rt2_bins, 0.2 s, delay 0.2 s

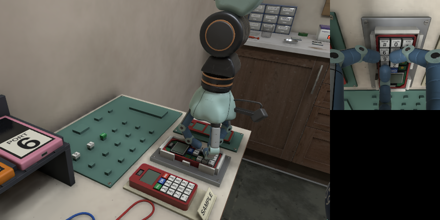R 325 -10 25, 0 1 -100, 55 83 1, 16, tips 0 -16 133, 14 8 133, -14 8 133. Base. Camera 252 431 345, 33 -82 -46, -92 -40 6

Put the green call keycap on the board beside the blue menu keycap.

0 160 134 129 128 128 128 220 128 128 128 128 128 128 128 128 128 128 128 128
